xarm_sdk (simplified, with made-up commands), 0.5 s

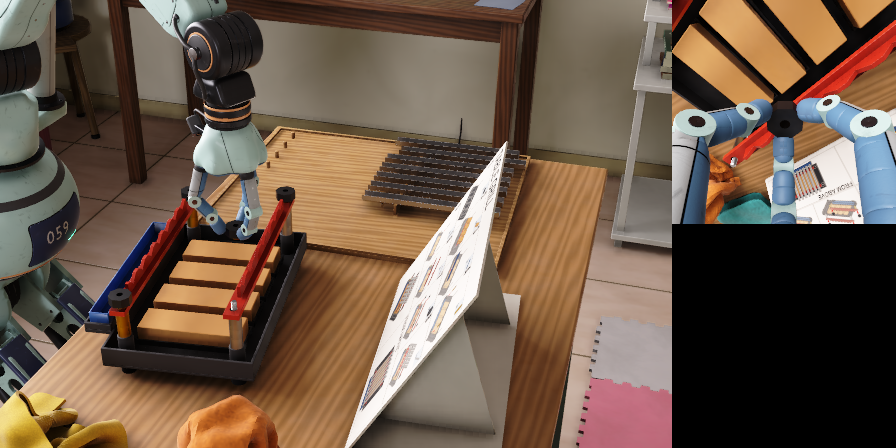R 494 -214 952, 0 0 -100, 89 45 0, 24, tips 0 -19 146, 17 10 146, -18 10 146. Base. Camera 1010 -1247 1585, -30 82 -48, 94 33 -1
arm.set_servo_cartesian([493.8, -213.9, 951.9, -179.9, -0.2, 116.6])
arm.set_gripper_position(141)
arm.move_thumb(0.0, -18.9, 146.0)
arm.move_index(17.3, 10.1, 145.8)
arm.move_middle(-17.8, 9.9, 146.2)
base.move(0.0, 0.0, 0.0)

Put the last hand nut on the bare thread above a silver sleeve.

arm.set_servo_cartesian([536.7, -316.7, 959.9, -180.2, -0.1, 135.5])
arm.set_gripper_position(52)
arm.move_thumb(0.0, -8.6, 141.3)
arm.move_index(4.6, 3.7, 139.8)
arm.move_middle(-4.6, 1.3, 139.2)
base.move(-0.1, -0.1, 0.0)
